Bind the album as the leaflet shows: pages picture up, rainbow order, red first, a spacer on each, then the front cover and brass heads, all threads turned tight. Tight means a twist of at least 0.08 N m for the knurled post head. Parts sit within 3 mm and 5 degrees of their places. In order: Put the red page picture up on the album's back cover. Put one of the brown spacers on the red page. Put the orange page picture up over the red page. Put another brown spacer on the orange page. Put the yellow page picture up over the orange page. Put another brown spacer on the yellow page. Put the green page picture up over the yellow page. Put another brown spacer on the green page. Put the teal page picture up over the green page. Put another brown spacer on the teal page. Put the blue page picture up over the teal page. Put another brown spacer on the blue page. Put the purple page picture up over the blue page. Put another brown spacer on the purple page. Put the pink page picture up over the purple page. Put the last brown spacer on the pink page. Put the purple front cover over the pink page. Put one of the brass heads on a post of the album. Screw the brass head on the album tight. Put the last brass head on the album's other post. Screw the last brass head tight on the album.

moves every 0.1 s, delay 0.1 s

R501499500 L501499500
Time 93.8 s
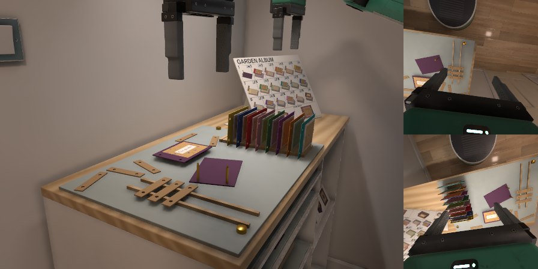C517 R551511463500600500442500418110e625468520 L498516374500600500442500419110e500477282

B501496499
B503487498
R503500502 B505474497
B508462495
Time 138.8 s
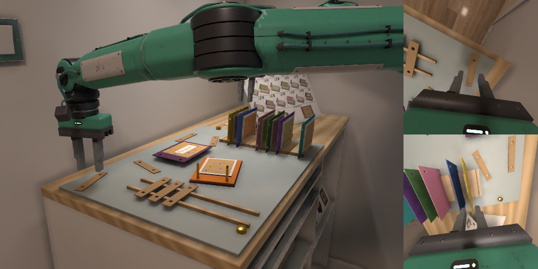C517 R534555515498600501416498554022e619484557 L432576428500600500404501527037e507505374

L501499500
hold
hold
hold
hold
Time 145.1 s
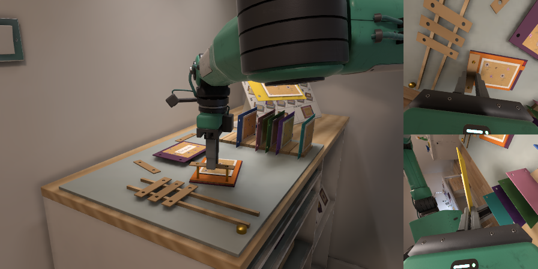C517 R557532479526554420481584551004e627501565 L504575426500600500526500597021e520501335

L501518500
L501513501
L502507500
hold
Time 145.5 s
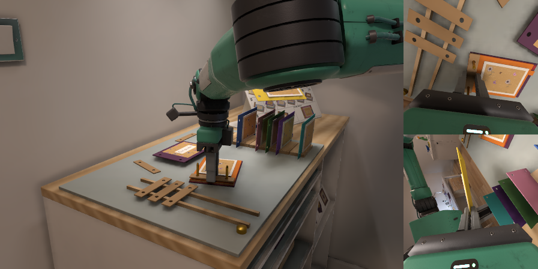C517 R557532479526554420481584551004e627501565 L504582426500600500526500597021e519502337

hold
hold
hold
L501499500500500500510
L501498500500500500506
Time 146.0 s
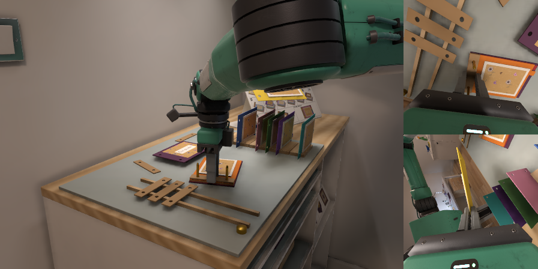C517 R557532479526554420481584551004e627501565 L505582426500600500526500597021e519503337

L501497500
L501492500
L501485500
L501477501
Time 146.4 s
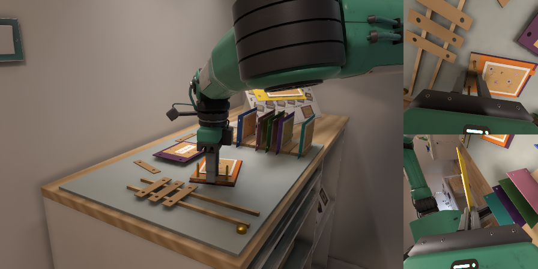C517 R557532479526554420481584551004e627501565 L504581425500600500526500597027e519502336

L502473501
L502477501
L501485500
L501492500
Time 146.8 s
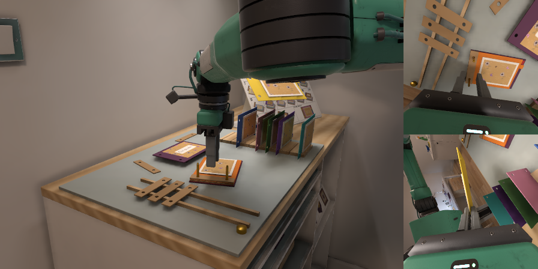C517 R557532479526554420481584551004e627501565 L505572426500600500526500597027e520500335

hold
hold
R503499498498501499500 L505491502500499500540
R505500494495503498500 L509480505500498500540
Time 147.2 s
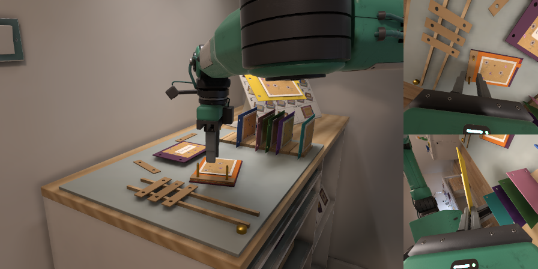C517 R557532479526554420481584551004e627501565 L504570426500600500526500597027e520500335

R507501490491505498500e507512505 L514466509500498501540e497487507
R509501487488507497500e511517507 L519456512500497500540
R509502487487509496500e513526507 L522452513500496500533
R509503486487509497500e515529507 L524453514500496500500
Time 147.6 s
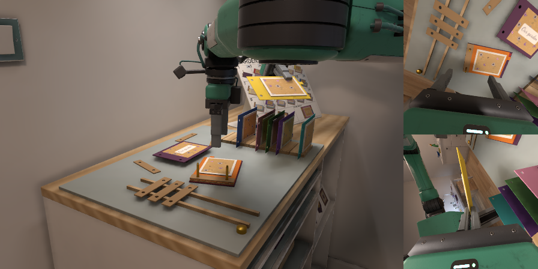C517 R559533475521543412487590541004e630506567 L510557429500600500522500597097e520495336

R508503485486509498500 L526455517500496500500
R508504486486509498500 L529459518500497499500
R508504487486509498500 L533462520500497499500
R508503487486509498500 L536466522500496500500
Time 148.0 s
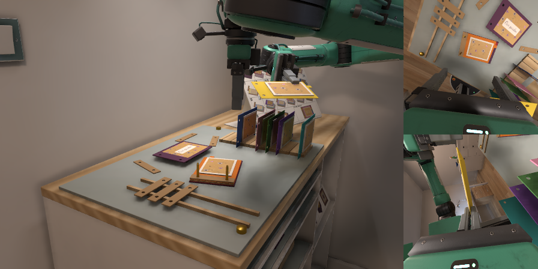C517 R562535468510523403496597523004e637519570 L521537435500600500517500599110e517488342

R508503488487508498500 L538468524500496500500
R507503490489507499500 L539473524500497499500e494474535
R505502493492505499500 L542484525500496499500e494477538
R504501496496503500500 L543498526500496500500e493484541
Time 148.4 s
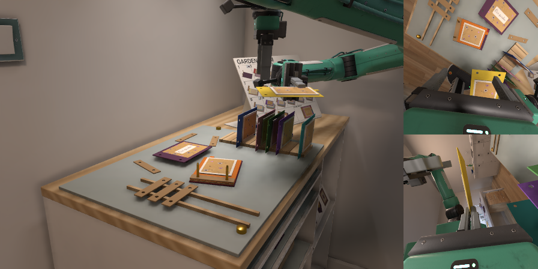C517 R564536463498504400500600504004e644532570 L537524445500600500511500599110e514479355

R502500498 L538512524500497500500e493492540
L531521519500497500500e494499534
R501500499500500500500 L521519512e496502524
R501499499 L513512506501499499500
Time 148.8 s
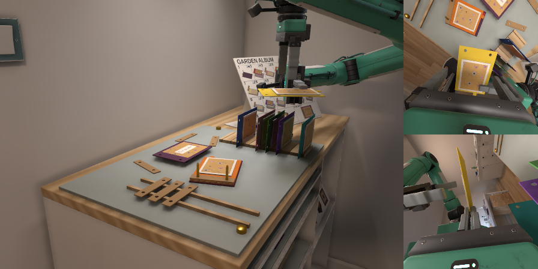C517 R565537462495501400500600501004e645534569 L553528455499600500506500600110e512474372

L507505503
hold
L502500500
hold
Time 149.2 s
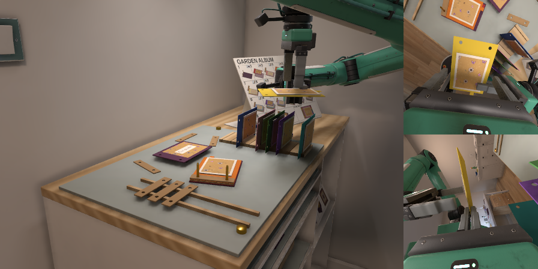C517 R565537462495501400500600501004e645534569 L557531457500600500505500600110e511474376

hold
L501499500
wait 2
L501503499
L501508498501500500500
L501510498
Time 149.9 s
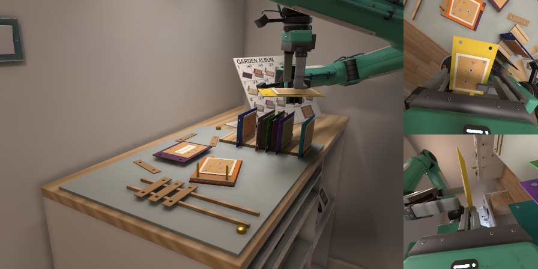C517 R565537462495501400500600501004e645534569 L556532457500600501505499600110e511475376

L501510499
L501508500
L501506500
L501503500
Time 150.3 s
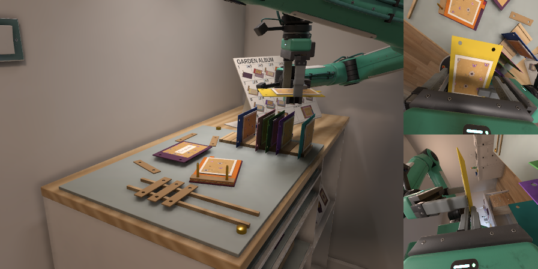C517 R565537462495501400500600501004e645534569 L556537456500600501505499600110e510477375

hold
hold
L502499500500500501489
hold
hold
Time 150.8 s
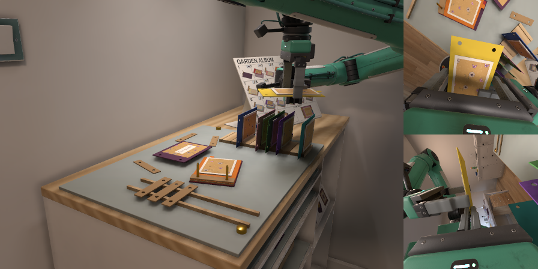C517 R565537462495501400500600501004e645534569 L556537456500600501505499600110e510478375

hold
hold
L501499500500500500493
L501499500500500500504
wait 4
R501499500500500500518
hold
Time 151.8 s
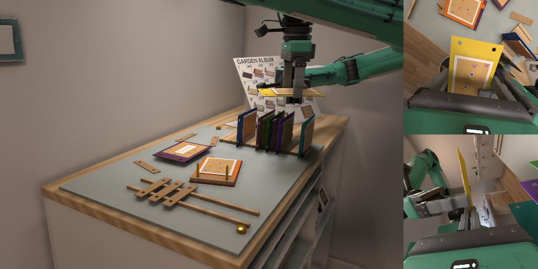C517 R565537462495501400500600501007e645534569 L556537457500600501505499600104e510478376

hold
hold
R502499505 L501499495
R502499514 L501499486
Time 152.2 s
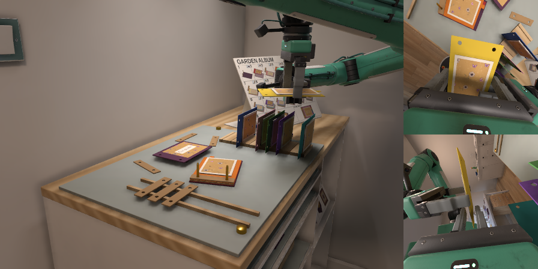C517 R565537462495501400500600501022e645534569 L556537456500600501505499600104e510478376

R502500522502499500500 L497502481500497500500
R503502526506496501500 L491506483500492500500
R502504522510493502500 L485510489500487500500e502507482
R501506514513491502500 L481513495500483500500e501507486
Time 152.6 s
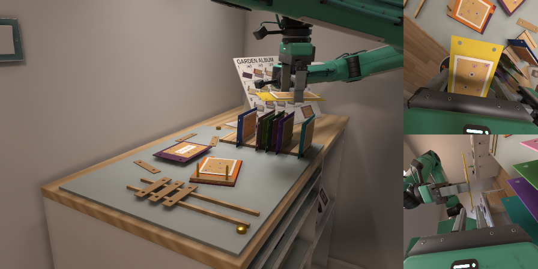C517 R566537472499507400499600507022e649532572 L553539450500600501496499600104e511480367

R502507508515490502500 L480513498500482500500e500509490
R502507506516490502500 L480513499500482500500e500508493
R502506507516490503500 L481513499500483500500e500508493
R502506508516490503500 L480514499500482500500e500509494
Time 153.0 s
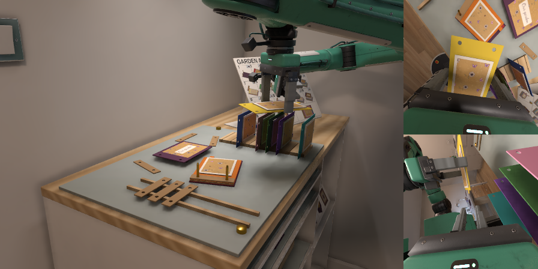C517 R566541476513529405494596528022e643521572 L544546449500600501470499595104e511483362

R502507508516489504500 L480514499500482500500e501507497
R502506508515489505500 L480513500500482501500
R502506508515490505500 L481513500500482501500
R501506509515490505500 L481513499500482500500
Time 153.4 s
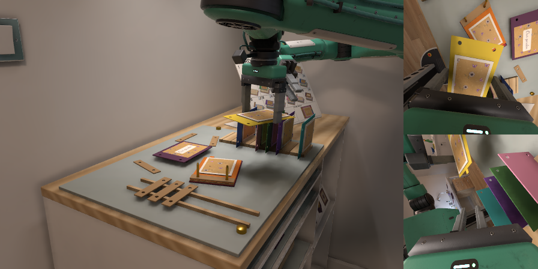C517 R566544480525551418482586548022e636511570 L535552449500600501445499583104e511486359

R501507509515490506500 L481513499500482500500
R500506510515490507500e487478492 L480513499500482500500
R501505510515490507500e490477493 L480513500500482500500
R500506510514490508500e491480493 L481513500500482500500
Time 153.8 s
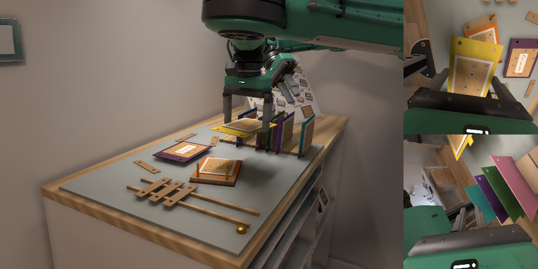C517 R566547484531570436467571562022e631501567 L525558449500600501424500565104e511490358

R500506509514489509500 L481513500500483501500
R499505510513490509500 L480513500500483501500
R499504510512491509500 L482512499500483500500
R500504509512491508500 L484511499500484500500
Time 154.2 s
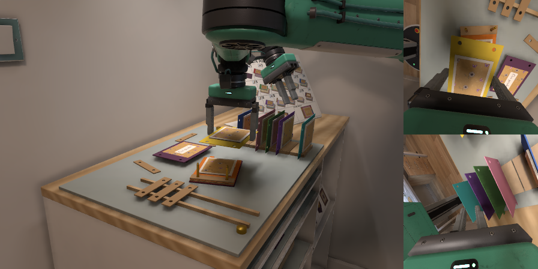C517 R565550488529585456449552568022e627493565 L516565449500600501409500542104e511493357

R500503507509492507500 L487508500500487500500
R500502504506495505500 L492505500500492500500
R501500503503498503500 L497502500500496501500
L499500500
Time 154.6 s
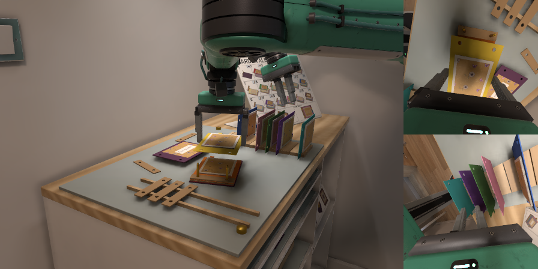C517 R564551491524592470438539568022e626488563 L511568449500600501404500526104e511495357

hold
R501500500
hold
hold
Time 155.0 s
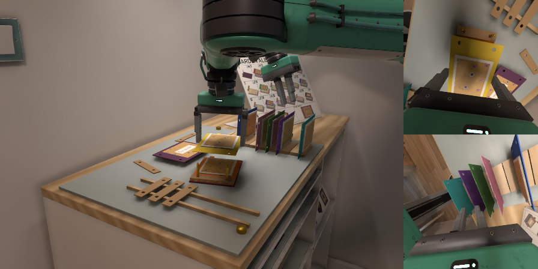C517 R564551491524592470438538568022e626488563 L511568449500600501403499526104e511495357

hold
R502499500
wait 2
L499501492499499500500e501498497
L497504483
L498508483499499499500
R502499500501499501500 L499511489
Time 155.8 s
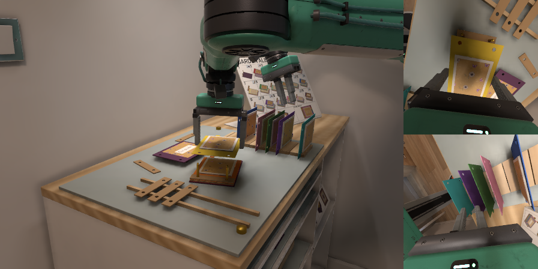C517 R564551491524592470438538568022e626488563 L510569446500600500403500525104e512494354

L500511495
R501499501500500500500 L501510499
L501513500
L501517500
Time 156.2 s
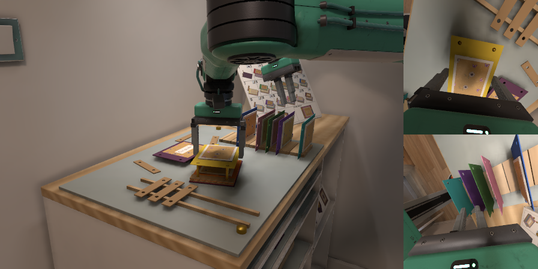C517 R564551491524593471437538568022e626488563 L509575443501600499403501525104e512497352

L501517500
L502513500
L502507500
hold
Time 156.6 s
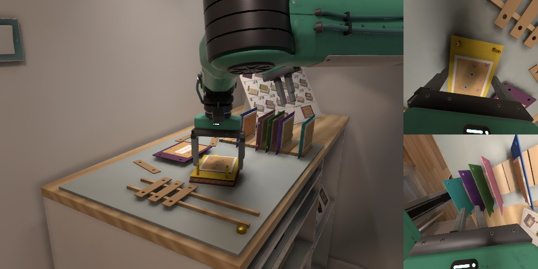C517 R564551491524593471437538568022e626488563 L509582443501600499403501524104e512500354

hold
R501500500
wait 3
L501501500
hold
hold
L501501500500500500510
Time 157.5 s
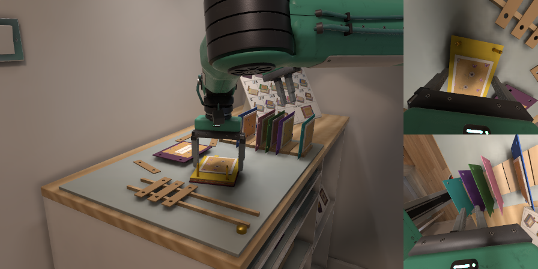C517 R564551491524593471437538568022e626488563 L509582443501600499403501525104e512500354

hold
hold
hold
R501500501501499501500 L500497501
R501501503503498503500 L500489501e499492504
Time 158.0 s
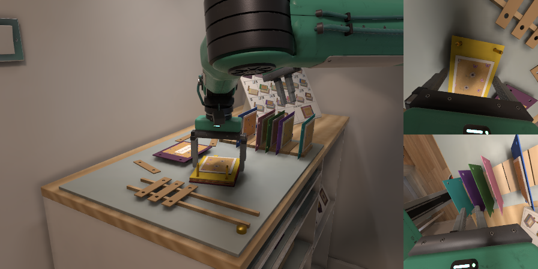C517 R564551491524593471437537568022e626488563 L509583443500600500403500524110e512500354

R500501505505495506500 L492485502500503500500e500492503
R499502507508492509500 L478488503500509500500e498496507
R498503508510491510500 L465493504499514500500
R496502509510491511500 L458495505500516500500
